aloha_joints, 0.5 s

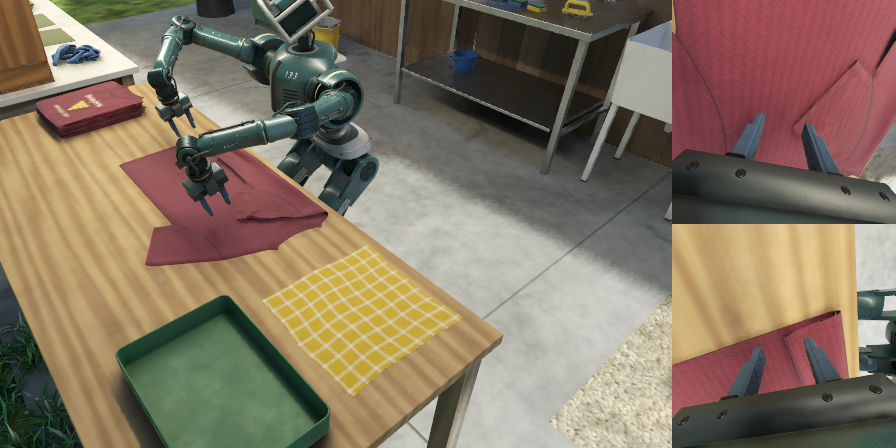R joints 115 43 -117 102 -63 87 -39, 409 -206 62, -25 -1 -97, -97 0 25, 51. L joints 108 35 -119 66 118 -94 -64, 525 279 59, -26 -1 -97, -97 0 26, 48. Torso joints 256. Base. Camera 967 1412 926, -48 -62 -62, -80 61 0
[1.887, 0.604, -2.072, 1.151, 2.059, -1.635, -1.125, 0.44, 2.006, 0.756, -2.045, 1.786, -1.096, 1.511, -0.677, 0.47, 0.256, 0.000, 0.000, 0.000]

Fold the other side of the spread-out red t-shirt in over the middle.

[1.890, 0.610, -2.072, 1.160, 2.058, -1.634, -1.123, 0.44, 2.009, 0.756, -2.044, 1.792, -1.096, 1.511, -0.671, 0.47, 0.256, 0.058, -0.028, -0.186]
